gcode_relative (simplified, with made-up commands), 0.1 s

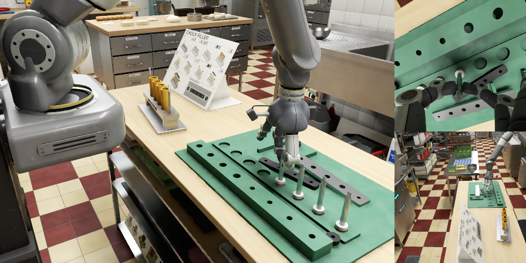R 551 -115 925, 0 0 -100, 46 89 0, 8, tips 0 -18 157, 30 124 158, 0 13 159, -30 124 158. Base. Camera -19 -650 1375, 46 78 -44, 86 -51 0

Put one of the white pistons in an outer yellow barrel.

G91 G1 X0.0 Y0.0 Z5.7 A0.0 B0.0 C0.0 S0.0
M100 (thumb) 0.0 1.7 -0.7
M100 (index) 0.0 -1.6 1.1
M100 (middle) 0.0 -2.1 -1.4
M100 (ring) 0.0 -2.0 1.9
